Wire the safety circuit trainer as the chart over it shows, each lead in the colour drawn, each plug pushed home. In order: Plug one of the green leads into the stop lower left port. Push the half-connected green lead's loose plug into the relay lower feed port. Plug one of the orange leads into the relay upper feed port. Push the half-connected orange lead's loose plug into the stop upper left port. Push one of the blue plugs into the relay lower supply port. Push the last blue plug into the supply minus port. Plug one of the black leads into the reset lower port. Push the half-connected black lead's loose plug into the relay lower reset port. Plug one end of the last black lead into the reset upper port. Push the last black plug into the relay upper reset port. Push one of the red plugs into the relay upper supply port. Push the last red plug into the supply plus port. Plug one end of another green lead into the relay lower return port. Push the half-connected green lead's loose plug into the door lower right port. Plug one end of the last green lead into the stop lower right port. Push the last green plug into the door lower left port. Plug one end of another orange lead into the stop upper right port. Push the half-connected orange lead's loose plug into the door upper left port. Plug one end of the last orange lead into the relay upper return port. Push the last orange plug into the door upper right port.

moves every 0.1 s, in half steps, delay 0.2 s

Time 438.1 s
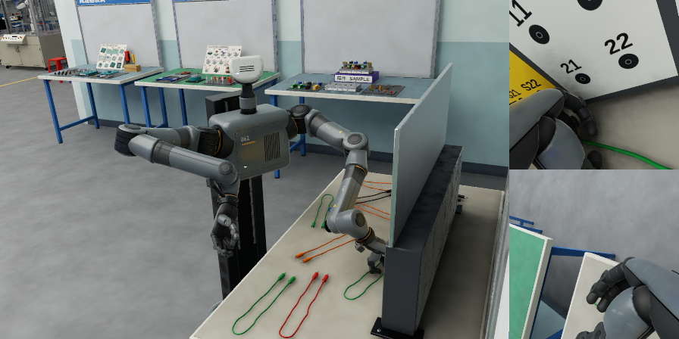C523 R469678538539524411442582497036t517520624i526573624m506573625r487540567e391614602 L588729564500600500400500495007t518470606i525438608m506456574r487460566e582650648

L501508502t500496499i500504499m500500497r500500497
L501508502t499503502i500494503m500500503r500500503
L501508502t499505503
Lt499506504i501492503
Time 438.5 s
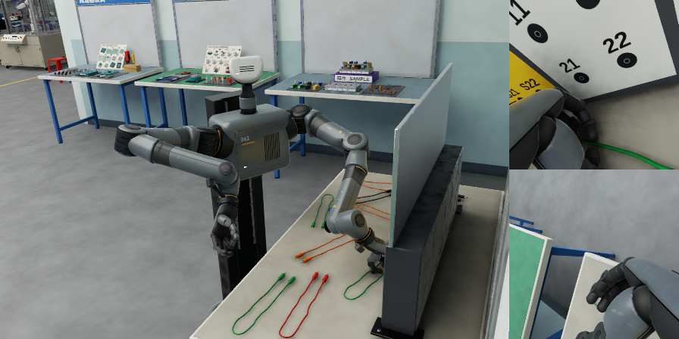C523 R468678538539524411443582497036t517520624i526573624m506573625r487540567e391614602 L588729564500600500400500495000t518466605i525444606m506456571r487460563e582650648

Li500494503m500500501
Lt499506504i500494503
Lt500502503i500500502
Lt500498501i500503501
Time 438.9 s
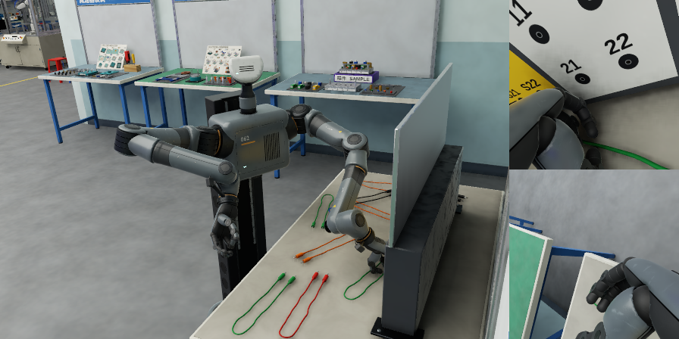C523 R468678538539524411443582497036t517520624i526573624m506573625r487540567e391614602 L589729564500600499400500495004t517468606i525438608m506456575r487460567e582650648

Li500504501
Lt500497501i500505501
Li500504501
Lt500498501i500504501
